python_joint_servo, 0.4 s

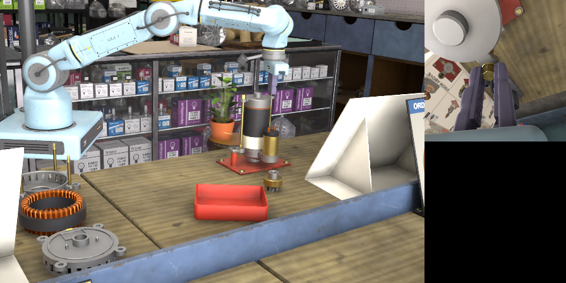R joints 4 59 -1 37 -30 100 -50, 753 -55 226, 0 0 -100, -25 97 0, 12. Torso joints 582. Base. Camera 615 -1600 527, -2 96 -29, 100 3 3
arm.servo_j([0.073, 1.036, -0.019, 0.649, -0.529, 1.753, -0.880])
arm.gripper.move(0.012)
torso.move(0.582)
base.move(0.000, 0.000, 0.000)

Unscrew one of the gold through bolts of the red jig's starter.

arm.servo_j([0.122, 1.013, 0.125, 0.702, -0.636, 1.721, -1.677])
arm.gripper.move(0.000)
